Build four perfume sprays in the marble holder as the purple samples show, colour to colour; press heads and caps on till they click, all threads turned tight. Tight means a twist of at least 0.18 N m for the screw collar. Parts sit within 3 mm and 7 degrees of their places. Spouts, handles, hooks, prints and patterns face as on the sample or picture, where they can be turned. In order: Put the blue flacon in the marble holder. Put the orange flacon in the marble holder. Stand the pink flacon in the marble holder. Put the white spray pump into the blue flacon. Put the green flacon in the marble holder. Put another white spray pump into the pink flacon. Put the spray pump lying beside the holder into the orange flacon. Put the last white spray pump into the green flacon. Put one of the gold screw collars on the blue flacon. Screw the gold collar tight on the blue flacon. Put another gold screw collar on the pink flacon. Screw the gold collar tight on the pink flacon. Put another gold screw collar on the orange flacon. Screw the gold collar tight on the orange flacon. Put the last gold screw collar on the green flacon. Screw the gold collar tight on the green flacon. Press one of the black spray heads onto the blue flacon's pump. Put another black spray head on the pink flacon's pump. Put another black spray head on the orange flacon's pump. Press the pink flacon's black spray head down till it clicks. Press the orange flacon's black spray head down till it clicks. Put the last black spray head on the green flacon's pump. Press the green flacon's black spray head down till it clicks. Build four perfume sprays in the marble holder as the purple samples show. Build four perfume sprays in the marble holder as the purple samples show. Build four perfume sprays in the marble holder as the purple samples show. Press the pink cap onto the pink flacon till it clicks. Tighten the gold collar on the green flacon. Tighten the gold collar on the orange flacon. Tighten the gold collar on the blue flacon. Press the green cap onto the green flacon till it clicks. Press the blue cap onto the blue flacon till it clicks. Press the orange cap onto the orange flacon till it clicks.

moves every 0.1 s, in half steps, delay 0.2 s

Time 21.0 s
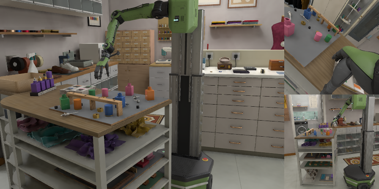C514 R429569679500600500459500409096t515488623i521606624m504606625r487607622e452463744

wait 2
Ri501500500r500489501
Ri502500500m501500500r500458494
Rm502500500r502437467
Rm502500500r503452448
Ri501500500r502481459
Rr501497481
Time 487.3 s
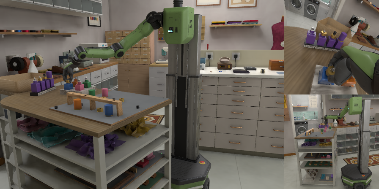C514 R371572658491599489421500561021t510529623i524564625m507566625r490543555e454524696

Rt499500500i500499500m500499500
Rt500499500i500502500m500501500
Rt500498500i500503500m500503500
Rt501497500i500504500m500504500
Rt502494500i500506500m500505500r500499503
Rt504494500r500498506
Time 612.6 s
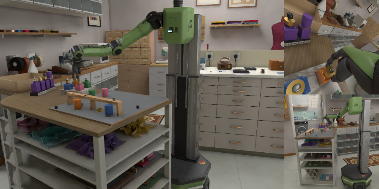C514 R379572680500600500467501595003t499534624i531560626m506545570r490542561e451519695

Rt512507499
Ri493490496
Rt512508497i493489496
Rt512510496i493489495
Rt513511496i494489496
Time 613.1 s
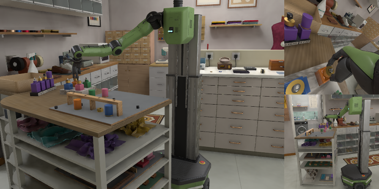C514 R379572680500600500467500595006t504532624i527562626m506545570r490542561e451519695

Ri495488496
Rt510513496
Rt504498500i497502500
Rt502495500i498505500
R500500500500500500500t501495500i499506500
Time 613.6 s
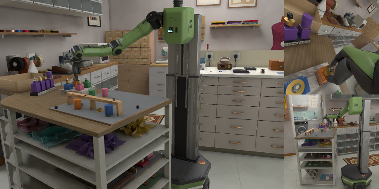C514 R379572680500600500467500594011t513528624i516564626m506545570r490542561e451519695

Rt496496500i503504500
R500500500t490500500i510500500
Rt485505500i514495500
Rt486508500i513492500
Rt493509499i506492499
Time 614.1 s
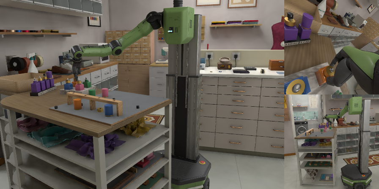C514 R379572680500600500467501594020t510523624i520570626m506545570r490542561e451519695

Rt503511499i498490498
Rt510513499i493487497
Rt511512498i493487496
Rt511507500i494490497
Rt511507499
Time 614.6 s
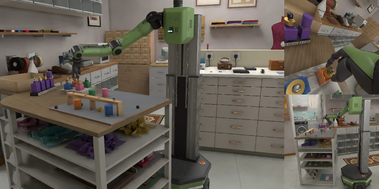C514 R379572680500600500467501594003t500534624i530560625m506545570r490542561e450519695

Rt512507498i494490496
Rt512508498i493490496
Rt513508497i493490495
Rt514509497i494490496
Ri496491497
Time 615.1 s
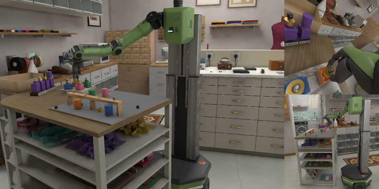C514 R379572680500600500467500594005t503533623i525561626m506545570r490542561e451519695

Rt510509497i497491497
hold
Rt502490501i498509501
Rt501487502i498512502
Rt500488502i501511502
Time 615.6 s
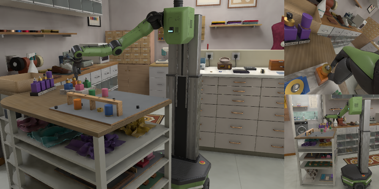C514 R379571680500600500467500594001t513536622i517558624m506545570r490542561e451519695

Rt493495501i506504501
Rt487503500i512497500
Rt485507500i514493500
Rt490509499i510492499
Rt499510500i502491499
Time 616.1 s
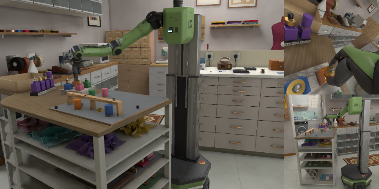C514 R379572680500600500467501594018t507524624i523569626m506545570r490542561e450519695

Rt508512499i495488497
Rt511513499i492486496
Rt511508500i493490497
Rt511507499
Rt512507498i493490496
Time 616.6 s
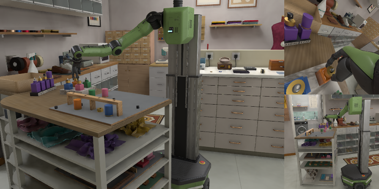C514 R379572680500600499467501594002t500535624i530559626m506545570r490542561e451519695

Rt513508497i493489495
Rt513509497i493490495
Rt513510497i494490496
Rt513511497i494489496
Rt510509497i496491497
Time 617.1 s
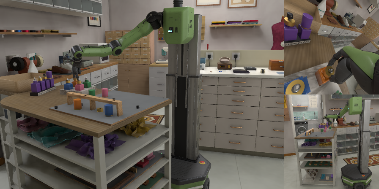C514 R379572680500600500467500594007t505531623i524562626m506545570r490542561e451519695

Ri498492497
Rt501491501i497508501
Rt501488502i498512502
Rt501489501
R500502500t496494500i504505500
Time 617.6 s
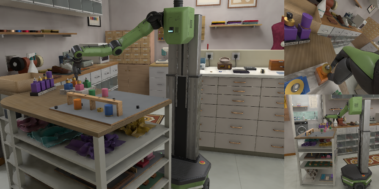C514 R379571680500600500467500594004t513534622i516559624m506545570r490542561e451519695

Rt489501500i511499500
Rt485506500i515495500
Rt487508500i513493500
Rt495509500i504492499
Rt504511500i496489498
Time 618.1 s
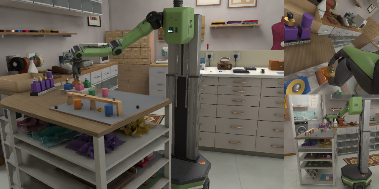C514 R379572680500600499467501594016t503525624i526568626m506545570r490542561e451519695

Rt510513499i492486497
Rt512508499i493489497
hold
hold
Rt510508499i496489496
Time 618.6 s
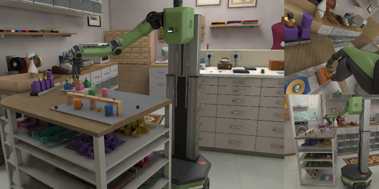C514 R379572680500600499467501594003t500534624i529561626m506545570r490542561e451519695

Ri496490496
Ri495490496
Rt510509498
hold
hold
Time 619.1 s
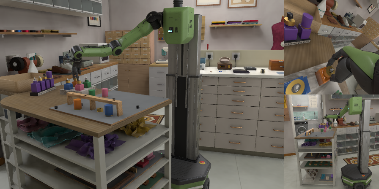C514 R379572680500600500467500594006t503533624i527561626m506545570r490542561e451520695

Rt506512498i496488496
Rt503507499i498494498
Rt498499500i502501500
Rt497495500i503504500
Rt500494500i501505500
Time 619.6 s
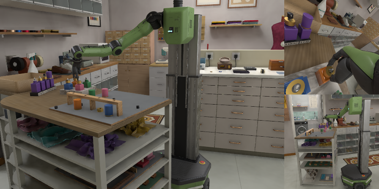C514 R379572680500600500467501594006t503532624i526561626m506545570r490542561e451519695

Rt505493500i495506500
Rt511494500i490505500
Rt512496500i489503500
Rt499501500i501500500
Rt502500501i498501500m500499503r500499503
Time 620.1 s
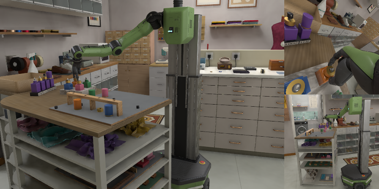C514 R379572680500600500467501594018t507524624i522569626m506545570r490542561e451519695

Rt504499500i497501499m500499504r500499504
Rr500498504
R502488501500502500500t503491500i498509500
R502472501502504501500t500492500
R502462501502506501500
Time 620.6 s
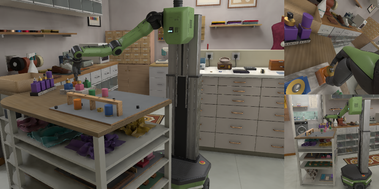C514 R379572680500600499467501594020t515523624i516571625m506544574r490541565e451519695

R503460502501506498500
R503472502501506498500
R502486501
hold
hold
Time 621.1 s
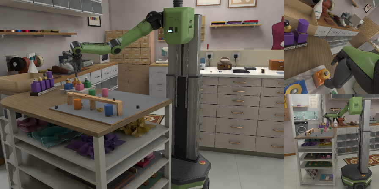C514 R379564680500600501472500596032t515515624i515579626m506544574r490540566e449517696

hold
Rt500498501i500502500m500500502
Rt500491501i502510501m499502515
Rt500483501i505518501m498519539
Rt500478499i506519500m499543546
Rt500483498i506515497m501556531
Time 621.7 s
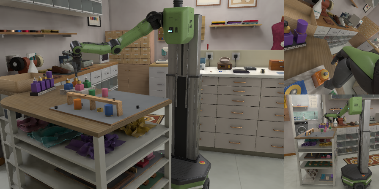C514 R379564680501600501472499596042t515509625i516587627m506544586r490540566e449517696

Rm502543510
R501500498m501522500
hold
hold
R500502500500496497500t500504501i501499500m500499500
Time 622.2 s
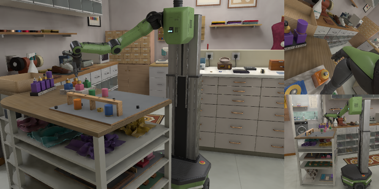C514 R379564680501600501472500596096t515488623i523604625m506606625r490540566e449517696

R498506499501492496500t500514501i501491500m500490500
R498508499501490496500t500515501i500490500m500488500
R500508497502488497500t500512500i500492499m500488500
R500508497501488498500t500511500i500490500m500488500
R498508496501490498500t500513500i500489500m500488500
R498506496501490498500t500513500i500489500m500488500
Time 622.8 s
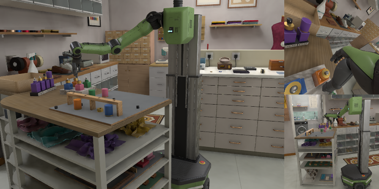C514 R379565680503600501466500594074t515504625i524592625m506594625r490540566e449518696

R500506497501490498500t500511500i500489500m500488500
R500508497501490498500t500498500i500499500m500499500
R500508497502490497500t501503499i500497499m500497499r500500499
R500508500502490497500t500501500i500495500m500496500r500500501
R500508500502490497500t500504500i500495500r500500501
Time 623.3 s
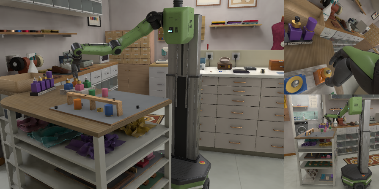C514 R379567679505600502457500590043t515519625i524577626m506577625r490540566e450519697

R498508499502488497500i500496500m500496500
R500508497502488497500t500505499r500500499
R501508498502490497500t500501500r500501500
R501506498502490497500t500504500i500498500m500498500r500500499
R498506499501490498500t500499500i500500501m500499500r500500501
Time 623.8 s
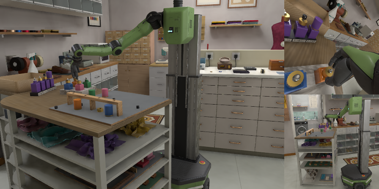C514 R379569679508600505448500586035t515522624i524572625m506572625r490540566e450520697

R498506499501490498500i500501500
R500506500502490497500t500498500i500501500
R500502500502490497500
Rr500500499
hold
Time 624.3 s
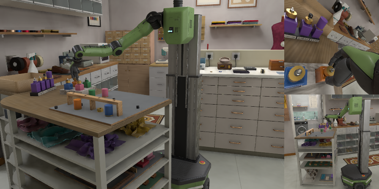C514 R379571679510599507441500581034t515523624i524572626m506571625r490540567e451520698

R501500498
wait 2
R498500499500498500500
R497500498
R498500496
R500500497499500502500
